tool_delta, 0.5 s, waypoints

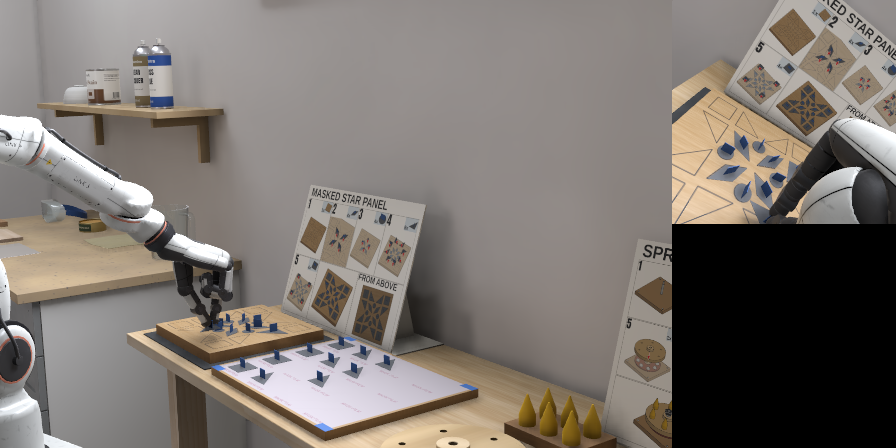R -265 496 1825, 9 99 6, 89 -11 44, 0, tips 22 57 176, 23 74 178, 9 64 89, -14 61 80, -31 59 73. Base. Camera 563, 0 17 99, 100 3 0

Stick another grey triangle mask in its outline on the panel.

R498497519499499500500t501510497i502490497m500499500r500500499l501500501
